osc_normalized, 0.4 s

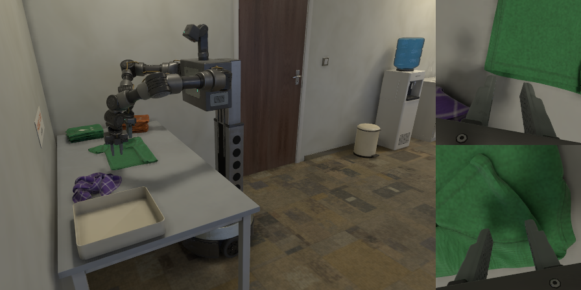R 494 -251 841, 10 0 -100, 4 -100 1, 40. L 637 126 879, 3 -26 -97, -100 2 -4, 30. Base. Camera 835 1636 1454, -44 -82 -36, -88 48 -2

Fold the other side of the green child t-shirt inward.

[0.457, -0.019, 0.085, -0.008, -0.153, 0.053, 0.27, 0.039, -0.050, -0.110, 0.054, 0.011, -0.001, 0.45, 0.000, 0.000, 0.000]
